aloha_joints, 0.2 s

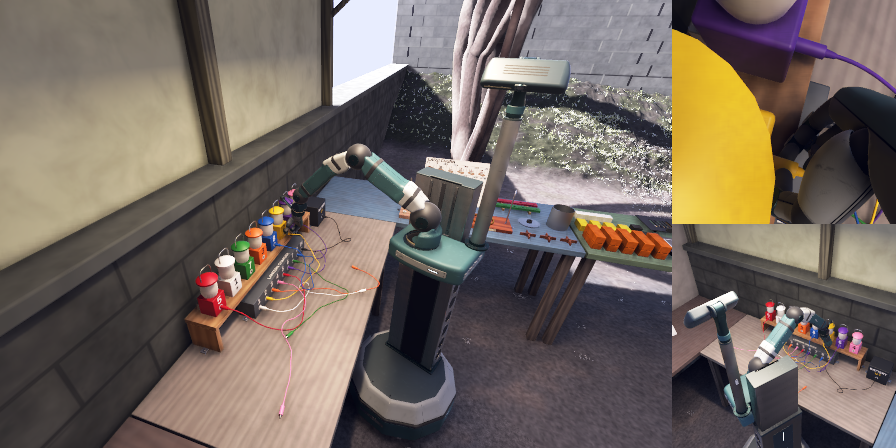R joints 77 51 85 31 104, 233 -612 905, 64 -19 -74, -77 -12 -63, 0, tips 16 36 106, 19 56 108, 7 45 63. Torso joints 688. Base. Camera 1078 434 1752, -65 -56 -51, -66 75 2
[1.340, 0.889, 1.484, 0.540, 1.823, 0.00, 0.016, 0.036, 0.106, 0.019, 0.056, 0.108, 0.007, 0.045, 0.063, 0.688, 0.000, 0.000, 0.000]

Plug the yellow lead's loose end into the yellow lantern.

[1.333, 0.904, 1.445, 0.555, 1.825, 0.00, 0.023, 0.063, 0.086, 0.026, 0.030, 0.086, 0.007, 0.045, 0.062, 0.688, 0.000, 0.000, 0.000]
